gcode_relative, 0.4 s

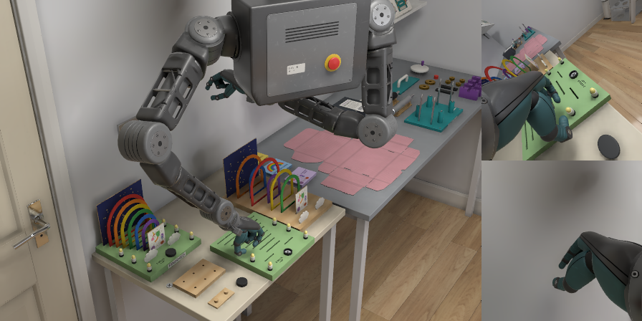R 377 131 403, 51 60 -61, 61 24 75, 11, tips 15 29 124, 15 65 126, 6 44 74, -10 40 66. L -51 170 64, 0 0 -100, -40 92 0, 17, tips 17 -24 107, 17 -70 107, 6 -43 74, -10 -41 65. Base. Camera -1454 685 1244, 82 -29 -50, -35 -94 -3

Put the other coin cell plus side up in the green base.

T1 G91 G1 X0.0 Y0.0 Z0.0 A0.0 B0.0 C0.0 S11.2
T2 G91 G1 X2.6 Y87.9 Z-0.4 A0.2 B-0.2 C7.6 S17.0
